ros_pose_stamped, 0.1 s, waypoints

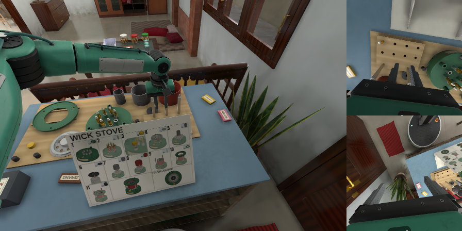R 390 -427 543, 0 0 -100, 0 100 0, 110. L 649 52 191, 1 0 -100, -19 98 0, 31. Base. Head 0 47. Camera 135 -2 678, 68 0 -73, 0 -100 0
right_pose: {position: {x: 0.3897, y: -0.4275, z: 0.5428}, orientation: {x: 0.000, y: -1.000, z: 0.000, w: 0.001}}
right_gripper: {position: 0.1100}
left_pose: {position: {x: 0.6494, y: 0.0524, z: 0.1909}, orientation: {x: -0.093, y: 0.996, z: 0.001, w: 0.003}}
left_gripper: {position: 0.0305}
base: {forward: 0.0000, left: 0.0000, turn_left: 0.000}
head: {pan: 0.000, tilt: 0.819}

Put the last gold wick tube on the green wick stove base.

right_pose: {position: {x: 0.3896, y: -0.4275, z: 0.5427}, orientation: {x: 0.000, y: -1.000, z: 0.000, w: 0.001}}
left_pose: {position: {x: 0.6404, y: -0.0222, z: 0.1716}, orientation: {x: -0.093, y: 0.996, z: 0.001, w: 0.003}}
base: {forward: 0.0005, left: -0.0007, turn_left: -0.001}
head: {pan: -0.018, tilt: 0.807}
